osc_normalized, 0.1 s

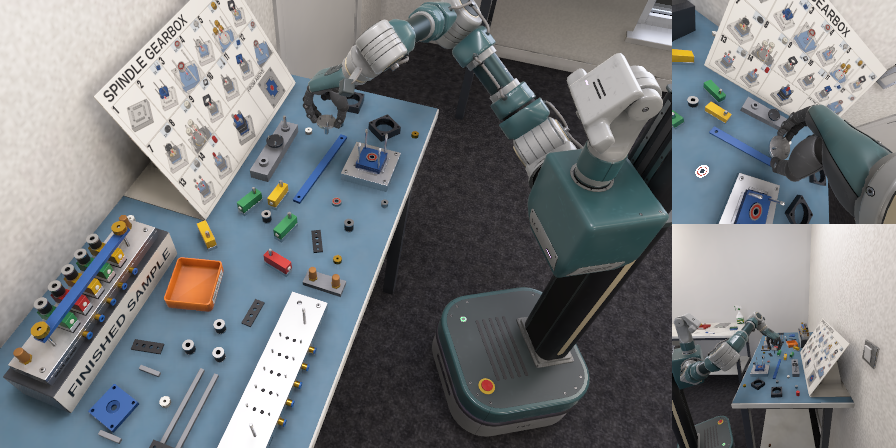R 535 -244 155, 0 1 -100, 80 -59 0, 34, tips 15 22 124, 23 71 125, 6 71 125, -10 42 56, -22 42 51. Base. Camera 662 616 915, -10 -60 -79, -99 17 0

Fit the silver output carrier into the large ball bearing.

[-0.128, 0.018, -0.021, 0.000, 0.000, 0.000, 0.60, 0.000, 0.000, 0.000, 0.000, 0.000, 0.000, 0.000, 0.000, 0.000, 0.000, 0.000, 0.000, 0.000, 0.000, 0.000, 0.000, 0.000, 0.000]
